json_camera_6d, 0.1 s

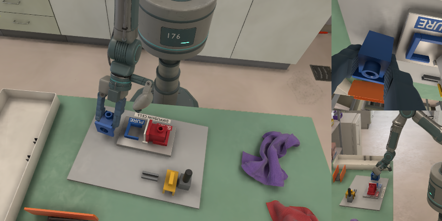R -171 41 786, -23 86 45, 94 32 -13, 41. Camera 760, 7 -56 -83
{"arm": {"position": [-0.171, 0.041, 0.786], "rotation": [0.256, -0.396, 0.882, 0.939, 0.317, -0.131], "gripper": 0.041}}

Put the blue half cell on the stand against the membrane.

{"arm": {"position": [-0.165, 0.038, 0.782], "rotation": [0.106, -0.434, 0.894, 0.984, 0.175, -0.032], "gripper": 0.030}}
